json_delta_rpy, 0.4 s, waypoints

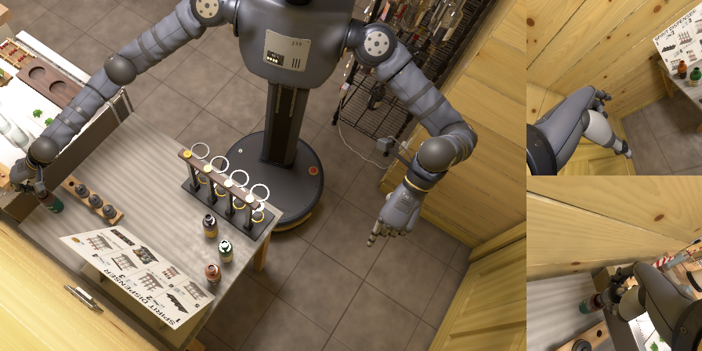R 591 -658 191, 3 -1 -100, 41 -91 2, 28, tips 8 25 123, 27 65 124, 9 70 124, -10 44 56, -21 38 54. L 519 341 502, 0 0 -100, -97 26 0, 72, tips 15 12 123, 15 -106 124, 6 -44 74, -10 -40 66, -21 -39 60. Base. Camera 920 121 1463, -41 -8 -91, -27 96 4

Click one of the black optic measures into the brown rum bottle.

{"right": {"position": {"x": -0.6, "y": 1.2, "z": -0.2}, "rotation": {"roll": 0.3, "pitch": 0.4, "yaw": 0.1}, "grip": 0.49, "thumb": {"thumb_x": 4.0, "thumb_y": -13.5, "thumb_z": 0.0}, "index": {"index_x": 0.1, "index_y": 14.2, "index_z": 0.2}, "middle": {"middle_x": -0.2, "middle_y": 13.2, "middle_z": 0.1}, "ring": {"ring_x": 0.0, "ring_y": -2.0, "ring_z": 3.0}, "little": {"little_x": 0.4, "little_y": 0.0, "little_z": 2.8}}, "left": {"position": {"x": 1.3, "y": -1.4, "z": 0.1}, "rotation": {"roll": 0.0, "pitch": 0.1, "yaw": 0.0}, "grip": 0.74, "thumb": {"thumb_x": 0.0, "thumb_y": -0.3, "thumb_z": 0.1}, "index": {"index_x": -0.3, "index_y": -0.9, "index_z": 0.1}, "middle": {"middle_x": 0.0, "middle_y": 0.0, "middle_z": 0.8}, "ring": {"ring_x": -0.1, "ring_y": -0.1, "ring_z": -0.1}, "little": {"little_x": 0.0, "little_y": 0.2, "little_z": 0.3}}, "base": {"forward": 0.1, "left": 0.0, "turn_left": 0.0}}
